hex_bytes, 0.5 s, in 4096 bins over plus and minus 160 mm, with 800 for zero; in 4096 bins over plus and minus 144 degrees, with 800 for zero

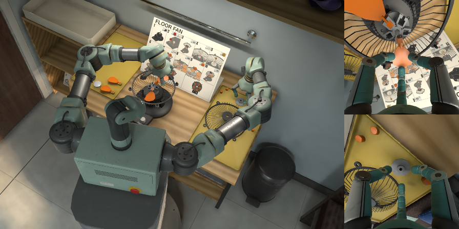R 428 1337 985, 0 100 0, 94 0 -34, 50, tips 0 -33 147, 29 16 146, -28 16 147. L 17 1209 1000, 14 94 30, -89 -2 46, 33, tips 0 25 146, 22 -12 146, -20 -12 146. Base. Camera 2167, 4 84 54, 100 -5 0

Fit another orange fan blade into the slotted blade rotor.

800800800800800800A5780080080080080080080080080081E7AF8427457F080FDF2800800800800800800800800800800800800
